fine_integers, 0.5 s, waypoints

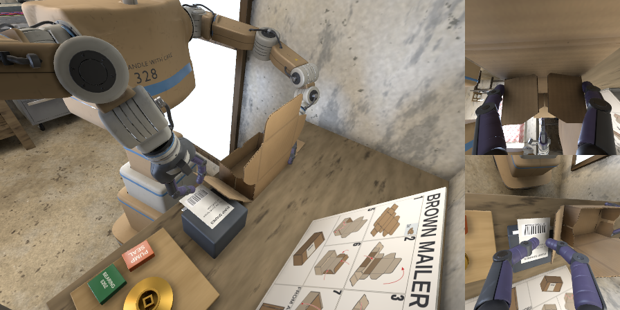R 405 -249 977, 8 40 -91, 19 89 41, 10, tips 0 -14 146, 0 13 146. L 486 100 868, -15 -74 -66, 98 -20 -1, 126, tips 0 74 146, 0 -72 147. Base. Camera 617 -513 1357, -32 69 -65, 88 47 7
40457,-24925,97668,3169,30147,6406,979,0,-1358,14598,0,1281,14625,48603,9986,86763,19075,15639,-8729,12610,0,7425,14585,0,-7237,14696,0,0,0

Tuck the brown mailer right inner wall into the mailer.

40791,-24185,94111,2990,29625,8208,1013,0,-1370,14555,0,1257,14627,48681,10248,86575,19059,15633,-8743,12610,0,7659,14481,0,-7555,14567,2,4,4
